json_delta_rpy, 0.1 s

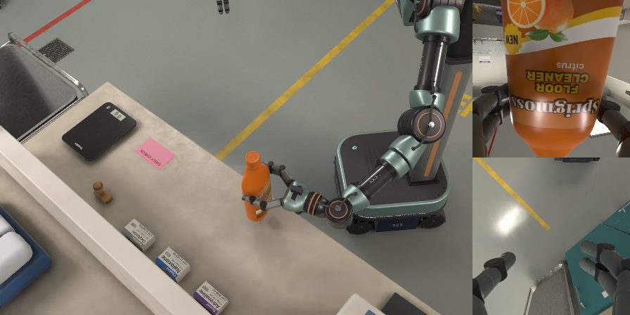R 663 -221 192, -1 0 -100, -7 100 0, 77, tips 0 -52 145, 12 42 146, -12 42 146. L 588 561 178, 86 -51 0, 51 86 -1, 90, tips 0 58 146, 12 -49 147, -12 -49 147. Camera 562 1378 1378, 5 -60 -80, -99 4 -10

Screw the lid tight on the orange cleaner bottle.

{"right": {"position": {"x": 2.6, "y": 6.3, "z": 4.5}, "rotation": {"roll": 0.2, "pitch": -0.1, "yaw": 3.9}, "grip": 0.52, "thumb": {"thumb_x": 0.0, "thumb_y": 2.6, "thumb_z": 0.0}, "index": {"index_x": 0.0, "index_y": -1.9, "index_z": 0.0}, "middle": {"middle_x": 0.0, "middle_y": -1.9, "middle_z": 0.0}}, "left": {"position": {"x": 8.1, "y": -21.5, "z": -0.5}, "rotation": {"roll": 0.1, "pitch": -0.1, "yaw": -2.4}, "grip": 0.60}}
